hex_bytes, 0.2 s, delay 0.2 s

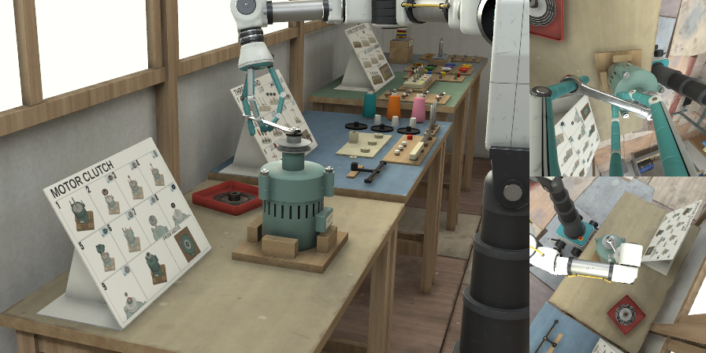R 9 417 1752, 18 95 -27, 55 -33 -77, 40, tips 0 -68 199, 2 2 199, -8 -1 198. Base. Camera 696, 0 29 96, 100 -1 0

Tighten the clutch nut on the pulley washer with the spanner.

8BB80980A8077659AECA0800800800800800800800800800800800800
